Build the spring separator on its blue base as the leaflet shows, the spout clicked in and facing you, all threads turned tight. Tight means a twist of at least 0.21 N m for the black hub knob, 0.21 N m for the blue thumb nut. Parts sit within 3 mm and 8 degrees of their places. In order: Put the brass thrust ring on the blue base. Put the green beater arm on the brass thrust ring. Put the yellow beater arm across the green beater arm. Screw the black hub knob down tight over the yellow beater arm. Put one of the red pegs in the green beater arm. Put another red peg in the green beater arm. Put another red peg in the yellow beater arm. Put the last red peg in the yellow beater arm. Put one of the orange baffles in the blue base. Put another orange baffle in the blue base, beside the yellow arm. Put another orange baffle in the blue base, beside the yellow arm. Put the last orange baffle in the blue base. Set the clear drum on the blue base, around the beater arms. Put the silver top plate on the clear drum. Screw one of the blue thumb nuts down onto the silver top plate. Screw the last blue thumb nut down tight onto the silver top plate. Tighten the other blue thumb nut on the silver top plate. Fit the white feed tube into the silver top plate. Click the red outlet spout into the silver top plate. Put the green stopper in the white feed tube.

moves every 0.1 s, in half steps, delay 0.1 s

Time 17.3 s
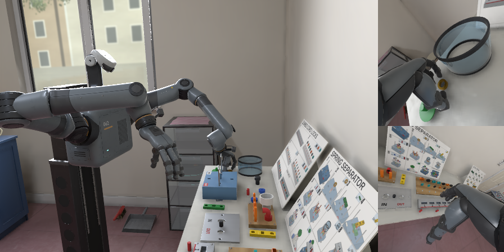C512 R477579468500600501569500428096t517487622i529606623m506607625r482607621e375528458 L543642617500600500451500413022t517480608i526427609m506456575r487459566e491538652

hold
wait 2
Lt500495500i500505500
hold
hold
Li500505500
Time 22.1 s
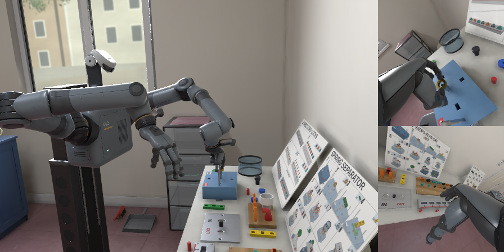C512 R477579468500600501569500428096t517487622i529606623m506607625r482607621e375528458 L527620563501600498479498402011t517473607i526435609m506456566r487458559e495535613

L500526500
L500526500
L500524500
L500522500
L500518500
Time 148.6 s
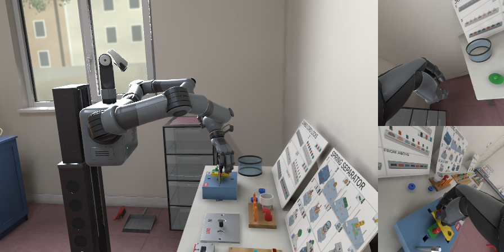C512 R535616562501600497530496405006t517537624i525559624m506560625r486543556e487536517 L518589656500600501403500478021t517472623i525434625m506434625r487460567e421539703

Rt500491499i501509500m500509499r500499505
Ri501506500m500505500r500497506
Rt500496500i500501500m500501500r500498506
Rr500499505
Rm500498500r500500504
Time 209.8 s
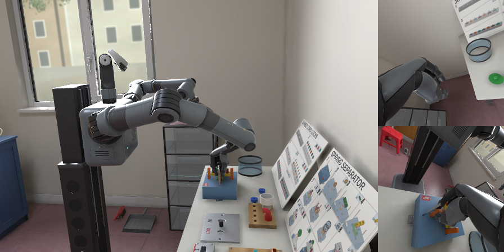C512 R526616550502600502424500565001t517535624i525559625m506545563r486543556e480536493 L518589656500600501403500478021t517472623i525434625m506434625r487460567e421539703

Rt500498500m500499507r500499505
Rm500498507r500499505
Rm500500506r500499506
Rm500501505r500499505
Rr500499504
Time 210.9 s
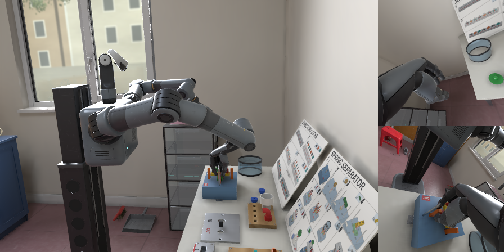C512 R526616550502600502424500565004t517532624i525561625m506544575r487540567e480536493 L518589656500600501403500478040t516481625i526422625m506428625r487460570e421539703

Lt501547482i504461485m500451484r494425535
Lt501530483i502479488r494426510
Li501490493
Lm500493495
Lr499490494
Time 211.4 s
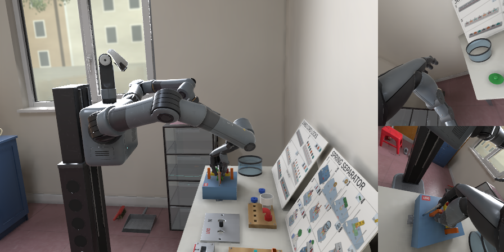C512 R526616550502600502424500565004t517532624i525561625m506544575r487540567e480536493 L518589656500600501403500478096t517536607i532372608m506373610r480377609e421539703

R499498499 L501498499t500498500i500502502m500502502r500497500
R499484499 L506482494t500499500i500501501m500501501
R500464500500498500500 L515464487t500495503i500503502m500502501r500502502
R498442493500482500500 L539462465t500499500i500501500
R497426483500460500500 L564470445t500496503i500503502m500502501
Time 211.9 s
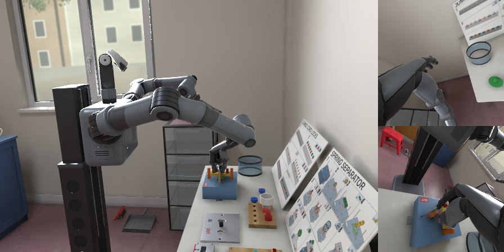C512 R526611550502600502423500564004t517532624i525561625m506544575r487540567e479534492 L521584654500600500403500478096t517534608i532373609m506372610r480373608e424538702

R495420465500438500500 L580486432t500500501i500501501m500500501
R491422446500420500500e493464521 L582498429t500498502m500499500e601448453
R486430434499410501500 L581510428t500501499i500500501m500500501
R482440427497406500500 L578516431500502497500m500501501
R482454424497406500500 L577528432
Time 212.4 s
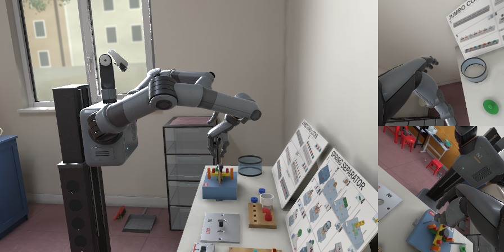C512 R523591537502600504400502501004t517532624i525561625m506544575r487540567e477526496 L542583635499600501402500478096t517532610i531374610m506372611r480374608e450524691

R482464424499404501500 L575536434
R485470424499404501500e459460474 L574548435
R483474425497404500500e449460464 L570558440
R482480424496404499500e438468451 L559570448
R480484422497404500500e427478440 L550580457500502497500
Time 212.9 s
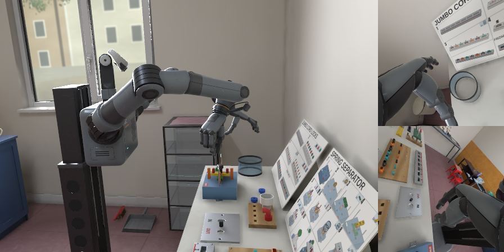C512 R518582517500600504437503422004t517532624i525561625m506544575r487540567e466516489 L562595617499600501402500479096t517533609i531374611m506373611r480373608e474524673

R480486420497404500500e414490428 L536584471
R482490418499406499500e401508418 L522582483
R480494417499406499500e386530411 L510564493
R478500414499404499500 L501544499499500499500
R476506410497404497500 L497522503
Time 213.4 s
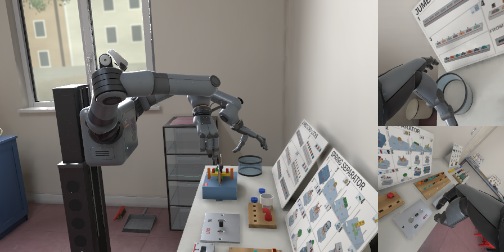C512 R513580495499600502522502402004t517532624i525561625m506544575r487540567e441516468 L569615611500600501402500480096t517533609i531374611m506373611r480373608e485532663

R477514406497408497500 L499508501
R479526413499422499500
R482536427499436499500e401596487
R489536453499456499500e435566498
R495530479499474499500e467536502
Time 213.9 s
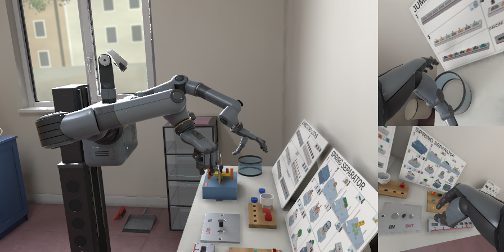C512 R508586472501600501582500442004t517532624i525561625m506544575r487540567e406543454 L569617611500600501402500480096t517533609i531374611m506373611r480373608e486534663

R498518493499488499500e487518502
R500508497e494508500 L500500503
hold
hold
L500506500
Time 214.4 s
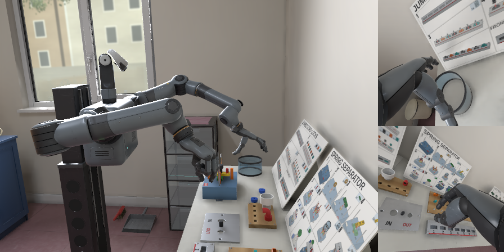C512 R508589471502600500586498449004t517532624i525561625m506544575r487540567e401548454 L569617611500600500402500479096t517533609i531374611m506373611r480373608e485534663

L500512500
L499520501
L499524501
L500528500
L501530499499500499500
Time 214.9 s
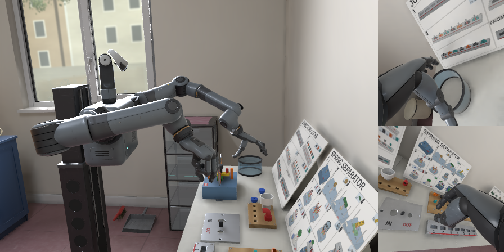C512 R508589471502600500586499449004t517532624i525561625m506544575r487540567e401548454 L569622612500600501402500479096t517533609i531374611m506373611r480373608e486535662

L499526499
L500516500
L500506500
hold
hold
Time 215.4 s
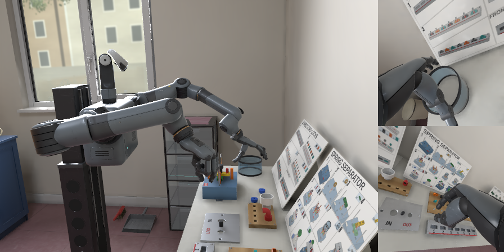C512 R508589471502600500586499449004t517532624i525561625m506544575r487540567e401548454 L569627611501600500402501479096t517533609i531374611m506373611r480373608e487538661

Lt500497504i499507505m500505504r501505504
L500500500t500496505
Lt500496505i499506505m500505504r501505504
Lt500496503i499505504m500505504r501505504
Lt500496502i499506504m500505504r501505504
Lt500496501i499508504m500505503r501505504
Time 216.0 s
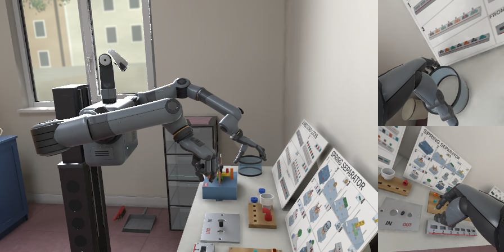C512 R508589471502600500586499449004t517532624i525561625m506544575r487540567e401548454 L569627611501600500402501479096t517528615i530382616m506379616r481380613e487538661

Li499507504m500506503r501506504
Li500501500m500505503r501506504
Lm500505503r501507503
Lt499502499m500504503r501507503
Lm500502501r501506502
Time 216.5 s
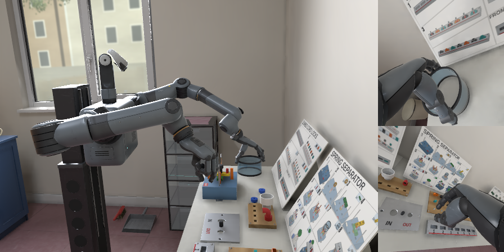C512 R508589471502600500586499449004t517532624i525561625m506544575r487540567e401548454 L569627611501600500402501479096t518523617i530388620m506387621r482389619e487538661

Lt499491504i500504502m500502500r500501501
Lt500481506i500509503m500505500
Lt500473507i499513504m500507501
Lm500509502
Lt501477505i499515505m500513503r500506502
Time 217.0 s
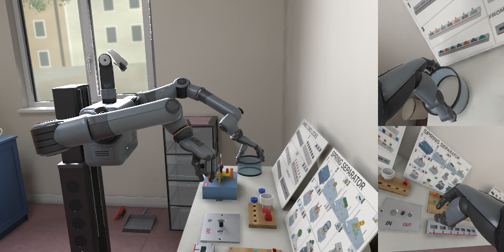C512 R508589471502600500586499449004t517532624i525561625m506544575r487540567e401548454 L569626611501600500402501480096t517518619i530389620m506387622r482392621e487538661

Lt501479505i499515505
Li499516505r500507502
Li499516505
L499488499
L497466497
L494436492
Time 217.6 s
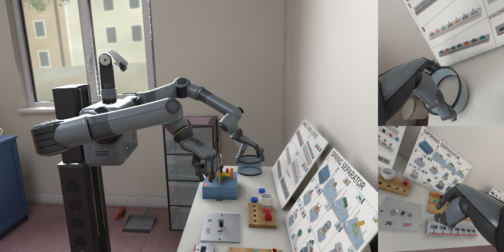C512 R508589471502600500586499449004t517532624i525561625m506544575r487540567e401548454 L569625611500600500402500479096t518518619i530389620m506387622r482393621e487537662

L486410483500498500500e480454503
L476400471
L467402459
L460410450500498500500
L452418443t499479504i499516505r500505501
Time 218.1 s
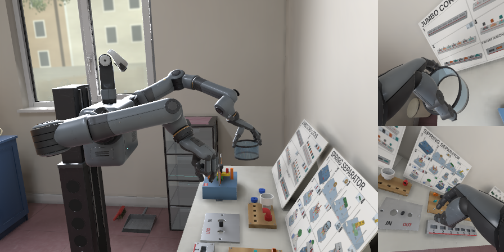C512 R508589471502600500586499449004t517532624i525561625m506544575r487540567e401549454 L563601604501600500402501478096t518518619i530389620m506387622r482393621e482527663

L448426436501498501500
L444432429501496501500
L439442425
L437452422500498500500t498481504i499517505m500514502e494464458
L435466420e495466451
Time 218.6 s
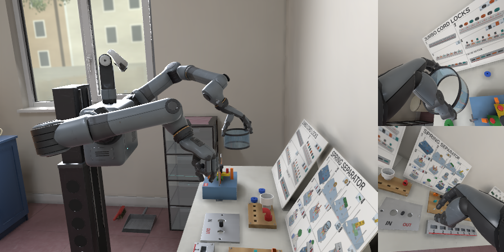C512 R508589471502600500586499449004t517532624i525561625m506544575r487540567e401549454 L548583585501600500403501476096t518517620i530388620m506387622r482393621e479517656

L431480416500498500500
L431504419
L438534426500498500500
L452560443
L473574465
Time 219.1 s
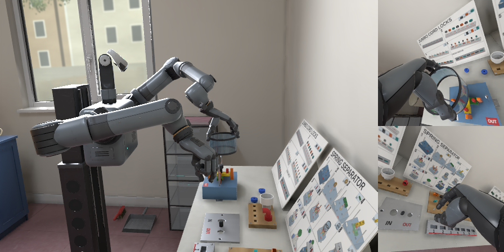C512 R508589470502600500586499449004t517532624i525561625m506544575r487540567e401549454 L530584564502600500404501474096t517518619i530389620m506387622r482393621e480511641

L487570485
L496554496499500501500t498481504i499516505
L497532500
hold
L500500500
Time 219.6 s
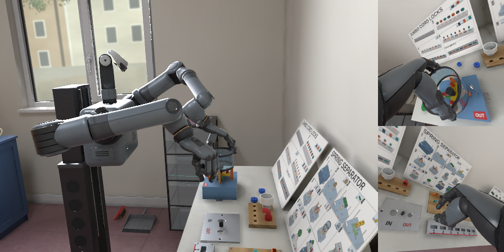C512 R508589471502600500586499449004t517532624i525561625m506544575r487540567e401549454 L527599560501600499404501473096t517518619i530389620m506387622r482393621e484516634

Lt499482504i499517505
hold
hold
L501502501500498500500
L503504503
L503506503
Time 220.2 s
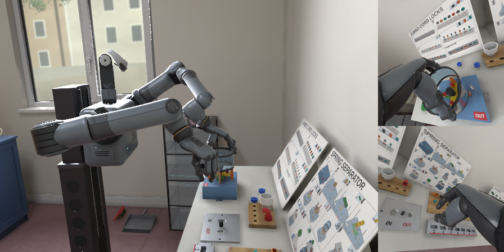C512 R508589471502600500586499449004t517532624i525561625m506544575r487540567e401549454 L528599561501600499404501473096t517518619i530389620m506387622r482393621e484516634

L501508501497500500500t499483504i499517505r500506502
L500512500
L500512500500500500500
L499508501
hold
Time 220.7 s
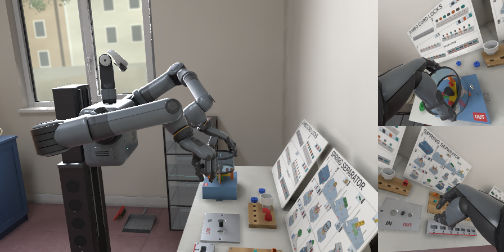C512 R508589471502600500586499449004t517532624i525561625m506544575r487540567e401549454 L528602561501600499404500473096t517518619i530389620m506388622r482393621e485517634

hold
L500498500
Lt500483504i499516505m500514503
hold
L499502499
L499514499
L500528500
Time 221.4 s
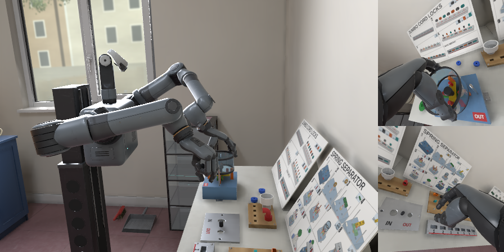C512 R508589471502600500586499449004t517532624i525561625m506544575r487540567e401549454 L528602561501600499404500473096t518518619i530389621m506388623r482394621e485518634

L501534501
L500534503e505508489
L499532501
R499500501 L499528499
L500516500
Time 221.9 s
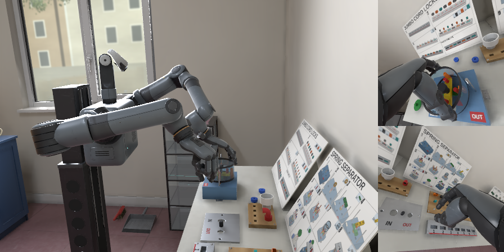C512 R508589471502600500586499449004t517532624i525561625m506544575r487540567e401548454 L528611561501600499404500473096t518518619i530389621m506388623r482394621e487520631

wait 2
L499504501t499487503i499513504m500511502r500504501
Lt500496502i500504502m500504501r500501500
Lt500501500i500499500m500499500r500499500
Lt500501499i500499499m500499499r500499499
Lt500501499i500499499m500498499r500498499
Lt500501498i500499498m500498498r500497498
Lt500505497i501495496m500494495r499493496
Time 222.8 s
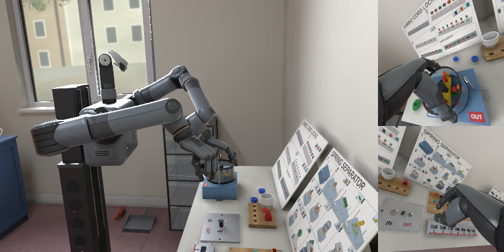C512 R508589471502600500586499449004t517532624i525561625m506544575r487540567e401548454 L528613561501600499404500473096t518521618i530386619m506386622r482392620e487521631

Lt499510495i501489492m500490492r499489493
Lt499510493i501489492m500490492r499486490
Li501493495m500493494
Lr499493494
hold
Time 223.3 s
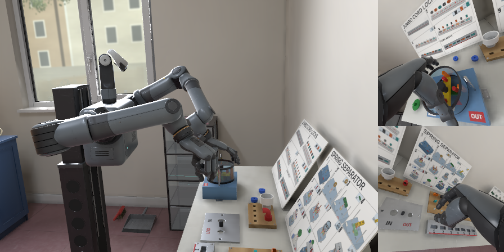C512 R508589471502600500586499449004t517532624i525561625m506544575r487540567e401548454 L528613561501600499404500473096t517532611i531375611m506374613r480377610e487522631

Lt500500499
hold
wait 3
Rt499495501i501507501m500500504
Rt499482502i502522503m500505522
Rt499467501i503534501m500527542
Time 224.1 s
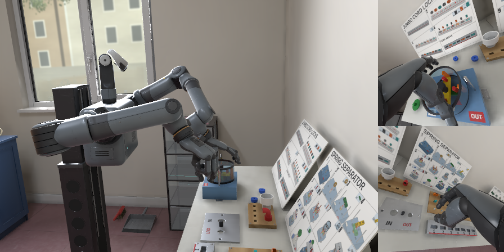C512 R508589471502600500586499449008t517530624i525565626m506544578r487540567e401548454 L528613561501600499404500473096t517532609i531374610m506373611r480374607e487521631

Rt500463498i503534498m500552543
Rt501472496i502524495m500552526
Rm500537507
Rm500518500
hold
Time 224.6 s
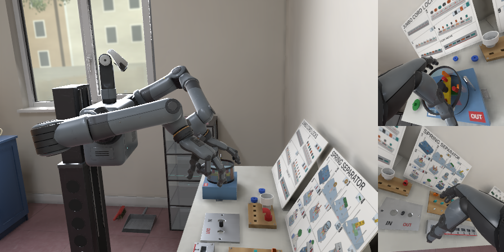C512 R508589471502600500586499449096t517489622i529605623m506602625r487540567e401548454 L528613561501600499404500473096t517532609i531374610m506373611r480374607e487521631

Rt500501500i500496501m500498499 L500498500
R501494504t500507502i499488502m500490500 L500482500
R506488508t500511501i498484501m500488500 L501462501
R512498520500498500500t500515501i499487500m500487500 L500440511
R520518531t500512500i499489500m500488500 L498424525
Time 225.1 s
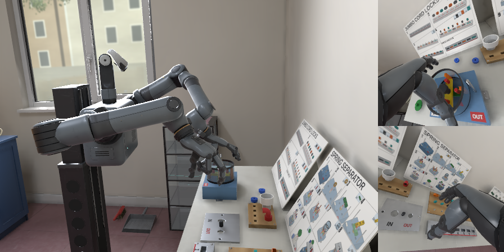C512 R509588472502600500586499449081t517496624i528592625m506595625r487540567e402548454 L528607561501600499404500473096t517532609i531374610m506373611r480374607e487520632

R525536538500496500500t500511500i499488500m500488500 L494420550
R526546539500496500500t500512500i499488500m500488500 L494424572
R523552536500496500500t500512500i499488500m500488500 L491434589501502501500
R520556534500494500500t500510500i499489500m500488500 L489446598
R517560528501494499500t500510500i500495500m500490500 L489458603e443490598
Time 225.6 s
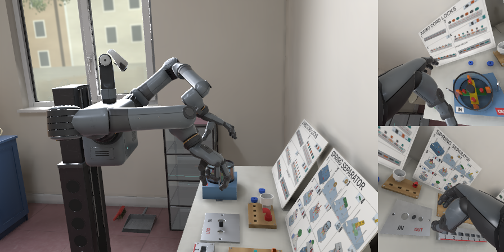C512 R515600482501600500588499452044t517515624i526574625m506576625r487540567e412538454 L526588579501600499404501474096t517532609i531374610m506373611r480374607e478511651

R516562524501496499500t500509500i500496500m500495500e543484505 L489468606501502501500e436500597
R513564521500496500500t500500499i500498500m500499500 L487474608
R510566518500494500500t500504499i500495499m500496499r500500498 L487480611
R509560511t499502500i500499500m500499500r500499500 L489486612
R504558507501496499500t500505500i500498500m500498500r500500499 L489490612503502500500
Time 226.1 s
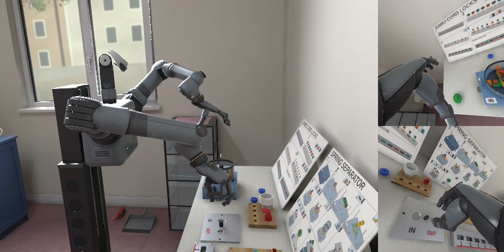C512 R519617487500600500590500457028t517523623i525567624m506568624r487540566e425534456 L523580608501600499403500475096t517532609i531374610m506373611r480374607e460514678

R501550504t500499500i500502500m500501500r500500501 L487494611
R500540500t500501500i500501500 L487500611
R500530500 L487508611501500501500
R500520500t500501500 L487516611501502501500
R500510500 L489524601
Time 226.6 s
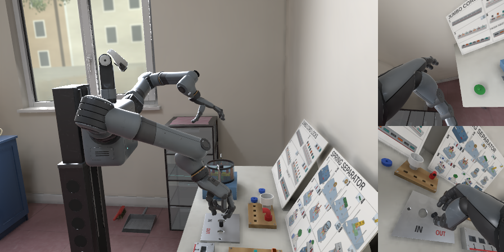C512 R520628488501600501591500458026t517526623i525568624m506568624r487540567e432534457 L520580639501600500403501476096t517532609i531374610m506373611r480374607e437529698

L490534585
L494536558
L498534531
L499522510
hold
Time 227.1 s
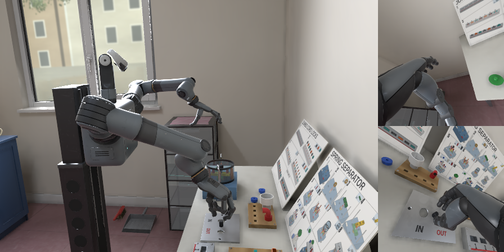C512 R520629488501600501591499458026t517526623i525568625m506568624r487540567e433534457 L518589656501600500403501477096t517532609i531374610m506373611r480374607e421540703

hold
L500500500
hold
R500504500
R500512500499498501500
R500520500
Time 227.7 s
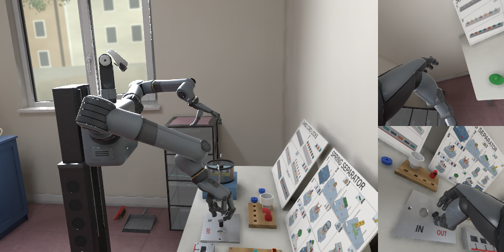C512 R520630488501600501591499458026t517526623i525568625m506568624r487540567e433534457 L518589656501600500403501477096t517532609i531374610m506373611r480374607e421540703

R500526500
R500526500
R500520500
R499512501
hold
